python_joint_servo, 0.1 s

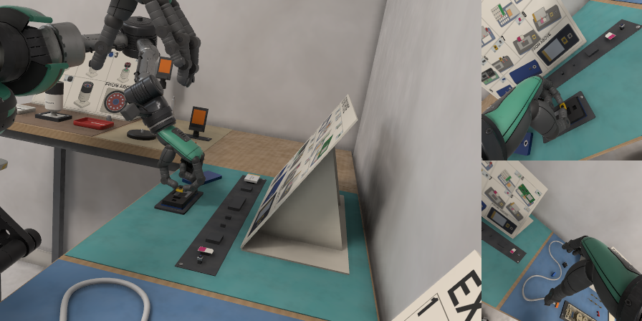R joints 117 55 -67 112 -98 100 -127, 479 -188 308, 0 0 -100, 100 0 0, 96, tips 15 -12 123, 21 106 124, 4 106 125, -13 107 122, -28 104 102. L joints 123 54 -121 130 53 -62 84, 471 129 31, 1 -1 -100, -100 8 -1, 3, tips 18 -33 106, 18 -59 108, 6 -44 65, -10 -41 58, -21 -40 53. Torso joints 208. Base. Camera 666 -714 359, -9 96 -27, 98 13 14
right.servo_j([2.033, 0.966, -1.162, 1.949, -1.713, 1.750, -2.211])
right.gripper.move(0.096)
right.move_thumb(0.015, -0.012, 0.123)
right.move_index(0.021, 0.106, 0.124)
right.move_middle(0.004, 0.106, 0.125)
right.move_ring(-0.013, 0.107, 0.122)
right.move_little(-0.028, 0.104, 0.102)
left.servo_j([2.140, 0.939, -2.115, 2.269, 0.923, -1.084, 1.465])
left.gripper.move(0.003)
left.move_thumb(0.018, -0.033, 0.106)
left.move_index(0.018, -0.059, 0.108)
left.move_middle(0.006, -0.044, 0.065)
left.move_ring(-0.010, -0.041, 0.058)
left.move_little(-0.021, -0.040, 0.053)
torso.move(0.208)
base.move(0.000, 0.000, 0.000)

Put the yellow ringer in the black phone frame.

right.servo_j([2.037, 0.964, -1.160, 1.948, -1.712, 1.752, -2.211])
left.servo_j([2.128, 0.946, -2.134, 2.287, 0.891, -1.083, 1.486])
left.gripper.move(0.000)
left.move_thumb(0.018, -0.036, 0.104)
left.move_index(0.019, -0.055, 0.106)
left.move_little(-0.021, -0.041, 0.053)
